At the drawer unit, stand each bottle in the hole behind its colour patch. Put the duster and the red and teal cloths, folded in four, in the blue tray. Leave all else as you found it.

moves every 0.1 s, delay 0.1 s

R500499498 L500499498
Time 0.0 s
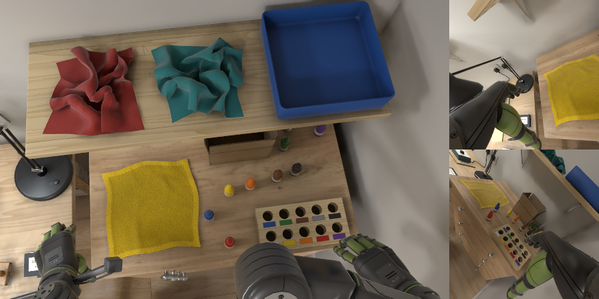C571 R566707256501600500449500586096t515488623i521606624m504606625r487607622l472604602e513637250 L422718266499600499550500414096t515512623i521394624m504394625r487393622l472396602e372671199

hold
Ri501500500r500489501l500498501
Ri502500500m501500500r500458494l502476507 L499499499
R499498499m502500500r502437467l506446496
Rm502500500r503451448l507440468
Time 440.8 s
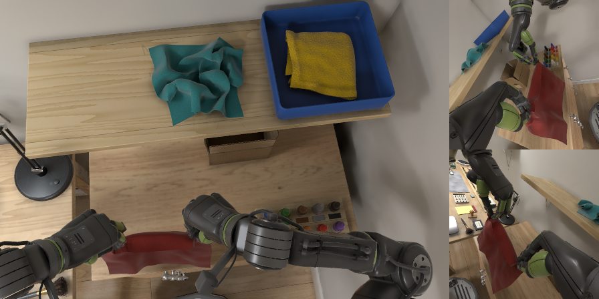C571 R485695274480597483434499575000t514537625i520549625m506549626r490543556l478542551e578684258 L445695268500600500424500435000t515460622i523447624m506447624r490457556l478458551e368688229

hold
hold
hold
hold
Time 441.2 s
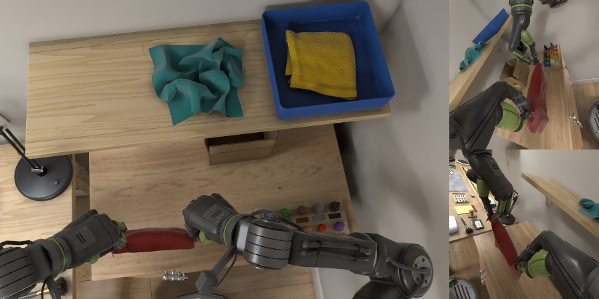C571 R485695274480597483434499575000t514537625i520549625m506549626r490543556l478542551e578685257 L445696268500600500424500435000t515460622i523447624m506447624r490457556l478458551e368689228

hold
hold
hold
hold
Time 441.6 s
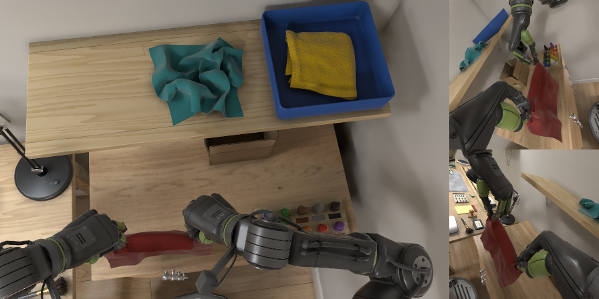C571 R485695274480597483434499575000t514537625i520549625m506549626r490543556l478542551e578685257 L445696268500600500424500435000t515460622i523447624m506447624r490457556l478458551e368689228

R499499498 L499499499
R498499498
L499499499
hold
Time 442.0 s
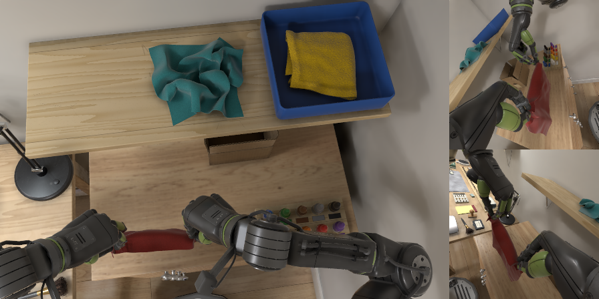C571 R485695274480597483434499575000t514537625i520549625m506549626r490543556l478542551e578685257 L445696268500600500424500435000t515460622i523447624m506447624r490457556l478458551e368689228

hold
hold
hold
hold
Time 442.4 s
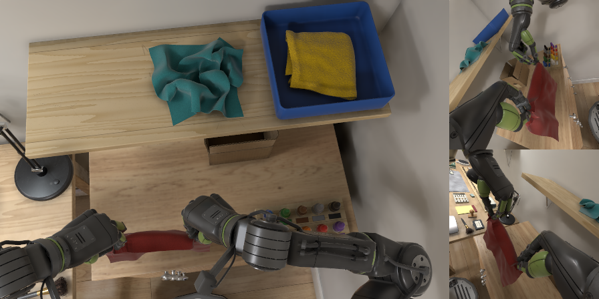C571 R485695274480597483434499575000t514537625i520549625m506549626r490543556l478542551e578685257 L445696268500600500424500435000t515460622i523447624m506447624r490457556l478458551e368689228

hold
hold
hold
hold
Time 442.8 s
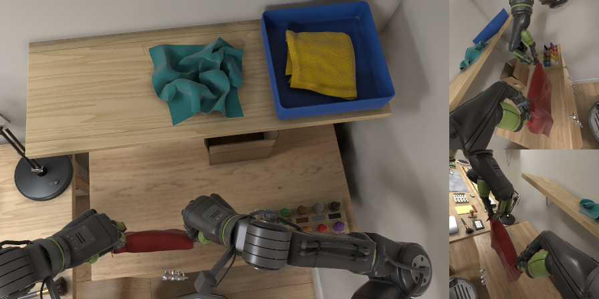C571 R485695274480597483434499575000t514537625i520549625m506549626r490543556l478542551e578685257 L445696268500600500424500435000t515460622i523447624m506447624r490457556l478458551e368689228

hold
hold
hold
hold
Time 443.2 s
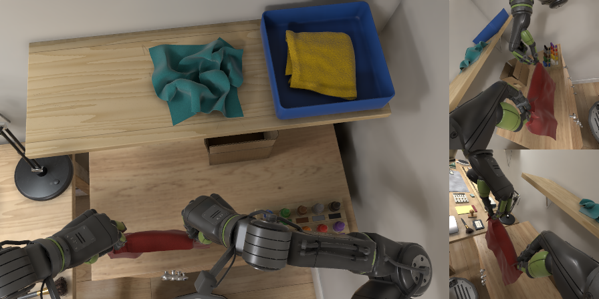C571 R485695274480597483434499575000t514537625i520549625m506549626r490543556l478542551e578685257 L445696268500600500424500435000t515460622i523447624m506447624r490457556l478458551e368689228

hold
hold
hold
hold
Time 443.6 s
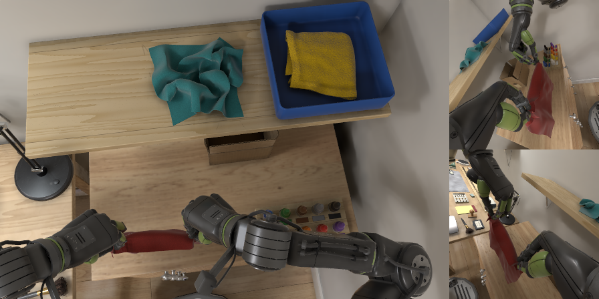C571 R485695274480597483434499575000t514537625i520549625m506549626r490543556l478542551e578685257 L445696268500600500424500435000t515460622i523447624m506447624r490457556l478458551e368689228

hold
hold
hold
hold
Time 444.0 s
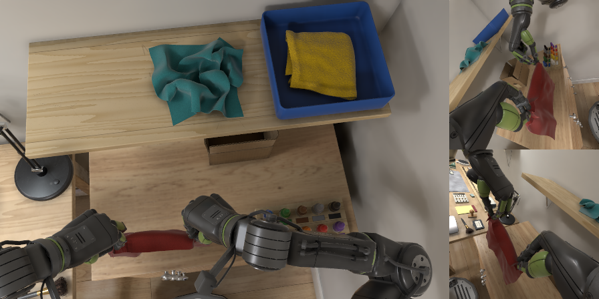C571 R485695274480597483434499575000t514537625i520549625m506549626r490543556l478542551e578685257 L445696268500600500424500435000t515460622i523447624m506447624r490457556l478458551e368689228

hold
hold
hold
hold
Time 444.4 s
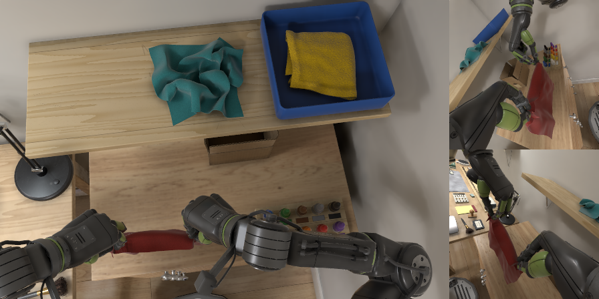C571 R485695274480597483434499575000t514537625i520549625m506549626r490543556l478542551e578685257 L445696268500600500424500435000t515460622i523447624m506447624r490457556l478458551e368689228

R500499499
R500501500 L499503500
R499504500 L499507500
R499507501 L500512501
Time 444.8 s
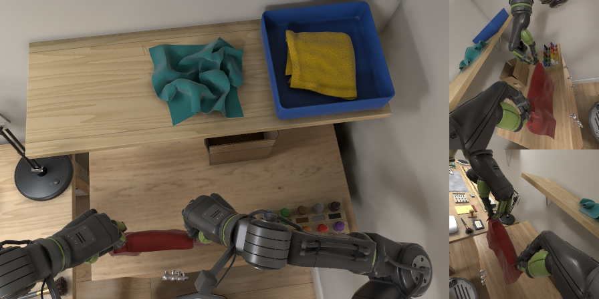C571 R485696275480597483434499575000t514537625i520549625m506549626r490543556l478542551e578685257 L445697268500600500424500435000t515460622i523447624m506447624r490457556l478458551e368689228

R499510502 L500515502
R499513504500500500500 L499518504
R498516506 L499520506
R498517508 L499521509
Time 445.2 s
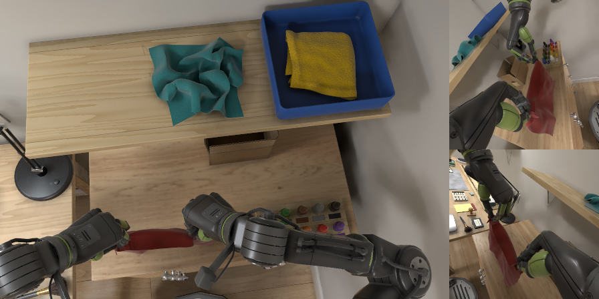C571 R484701276480597483434500575000t514537625i520549625m506549626r490543556l478542551e579687256 L444704270500600500424500435000t515460622i523447624m506447624r490457556l478458551e367693226

R497517509 L499521510
R497516511 L499519511
R497515512 L499516513
R498513513 L499513514
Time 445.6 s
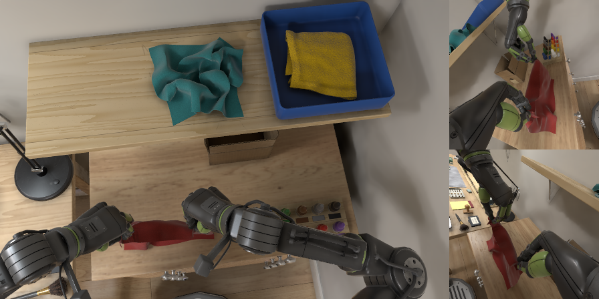C571 R483709281480597483434500575000t514537625i520549625m506549626r490543556l478542551e578691255 L444713275500600500424500435000t515460622i523447624m506447624r490457556l478458551e368698224

R498511515 L498511515
R497511516 L497511516
R497511516 L497511516
R498511516 L497511516
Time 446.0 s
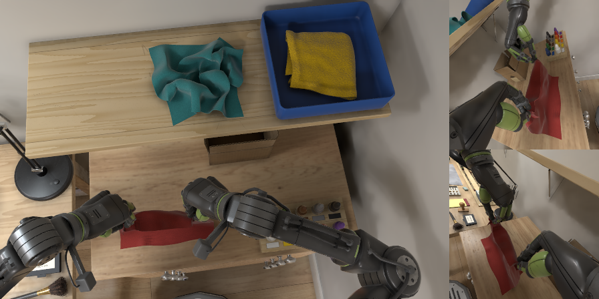C571 R482715288480597483433500575000t514537625i520549625m506549626r490543556l478542551e577694255 L443719282500600500424500435000t515460622i523447624m506447624r490457556l478458551e370700225

R498511516 L497511516
R498512515 L498512515
R497513513 L498514513
R498514512 L498515512
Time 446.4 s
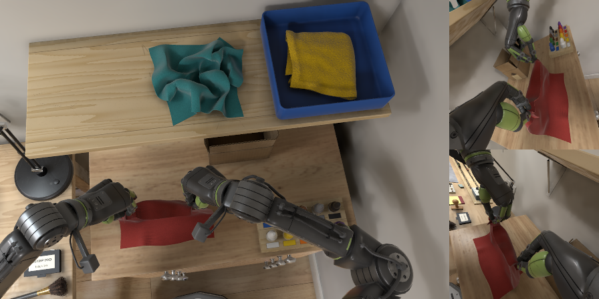C571 R481720296480597483433500575000t514537625i520549625m506549626r490543556l478542551e574696256 L443724289500600499424500435000t515460622i523447624m506447624r490457556l478458551e372701226

R498516512 L498515512
R498516512 L498515512
R498515512 L498515512
R498514512 L498515512
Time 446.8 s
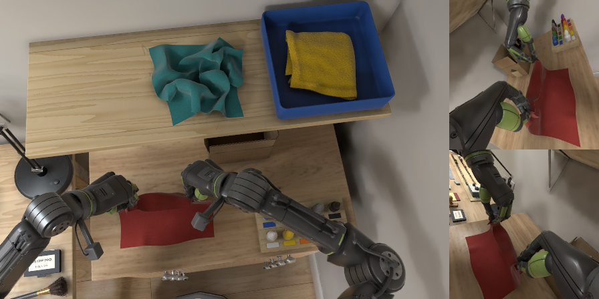C571 R481728301480597483434500575000t514537625i520549625m506549626r490543556l478542551e572699256 L442731295500600500424500435000t515460622i523447624m506447624r490457556l478458551e374704226

R498513510 L498514511
R499511508 L498511508
R499508506 L499508506
R499505504 L499505504
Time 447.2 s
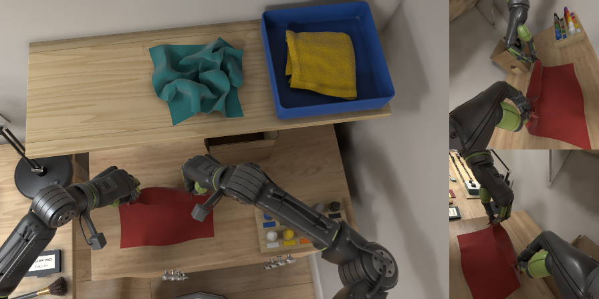C571 R480734306481597483434500575000t514537625i520549625m506549626r490543556l478542551e570701256 L441737300500600500424500435000t515460622i523447624m506447624r490457556l478458551e377705227

R499503502 L499503502
hold
hold
hold
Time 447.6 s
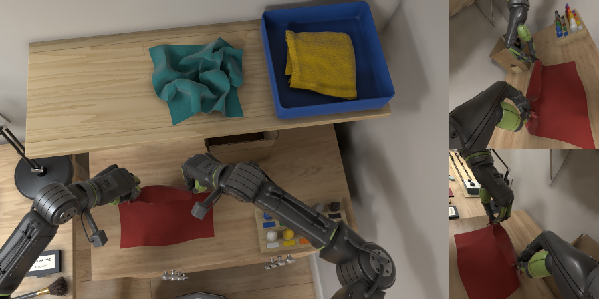C571 R480735307480597483434500575000t514537625i520549625m506549626r490543556l478542551e569702257 L441739301500600500424500435000t515460622i523447624m506447624r490457556l478458551e377706228

hold
R500499497 L500499497
R500500495 L500499495
R501500491 L501500493
R501501488 L501500491
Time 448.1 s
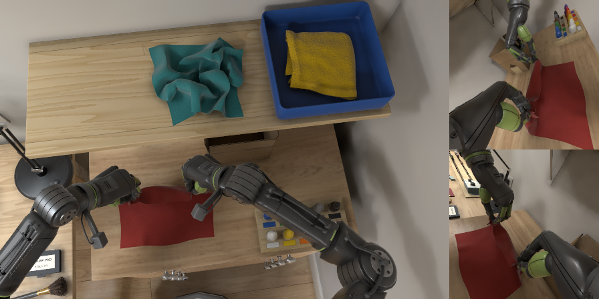C571 R480735306480597483434500575000t514537625i520549625m506549626r490543556l478542551e569702256 L441739300500600500424500435000t515460622i523447624m506447624r490457556l478458551e377706227

R502502485 L501501488
R502503483 L502502486
R502505482 L502503485
R502508483 L501504486
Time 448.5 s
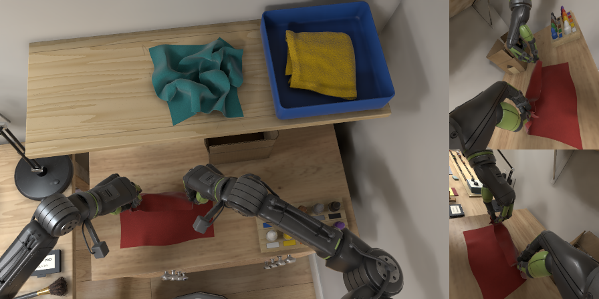C571 R481737300480597483434499575000t514537625i520549625m506549626r490543556l478542551e572703254 L442740295500600500424500435000t515460622i523447624m506447624r490457556l478458551e375707225

R502510484 L501507487
R501511485 L502508488
R501512486e505501494 L501509488
R501513487 L501510489
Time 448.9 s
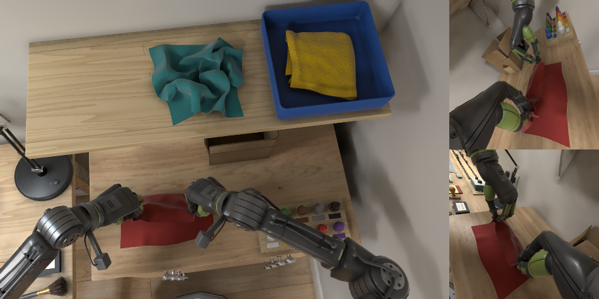C571 R482742293480597483434500575000t514537625i520549625m506549626r490543556l478542551e575704250 L443743290500600500424500435000t515460622i523447624m506447624r490457556l478458551e374710221

R501513489501499498500 L501510490
R500513490503498496500 L501510491
R499512492504498495500 L500511492
R499511492504499496500 L500511493
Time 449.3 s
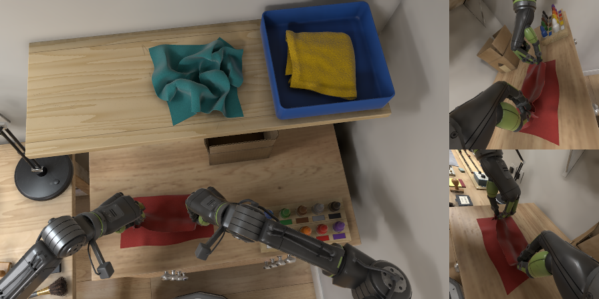C571 R482748289484598486432500574000t514537625i520549625m506549626r490543556l478542551e577705248 L443748286500600500424500435000t515460622i523447624m506447624r490457556l478458551e373712218

R500509494503499497500 L500509494
R500507495502499497500 L500506496
R500505496502499498500 L500505497
R500503497 L500503498
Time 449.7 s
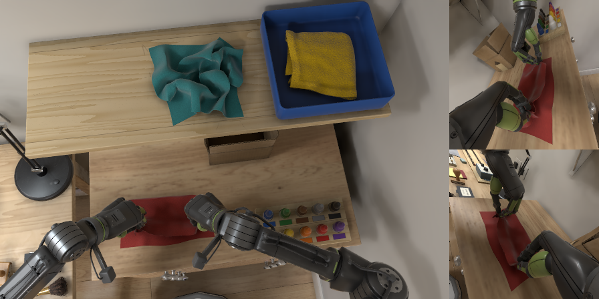C571 R482752287489599489431500573000t514537625i520549625m506549626r490543556l478542551e576707247 L443752284500600500424500435000t515460622i523447624m506447624r490457556l478458551e373714216

R500501498501500499500
L500499499
hold
hold
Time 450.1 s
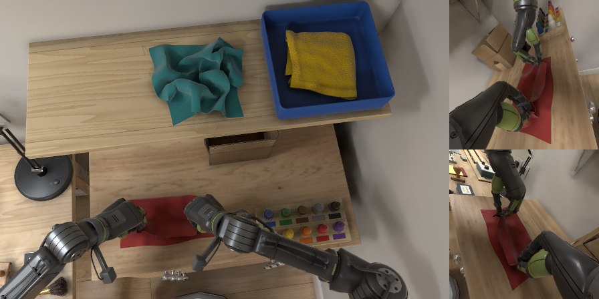C571 R483753287490599491431500572000t514537625i520549625m506549626r490543556l478542551e576708247 L443753284500600500424500435000t515460622i523447624m506447624r490457556l478458551e373714215

hold
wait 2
R500499497 L500499496
R501499495 L501500493
R501500494 L500500492
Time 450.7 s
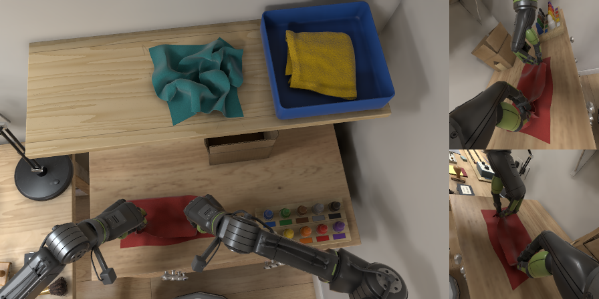C571 R483753286490599491431500572000t514537625i520549625m506549626r490543556l478542551e576708247 L444753283500600500424500435000t515460622i523447624m506447624r490457556l478458551e373714215

R500500495 L500499493
R500499497 L500499496
hold
hold
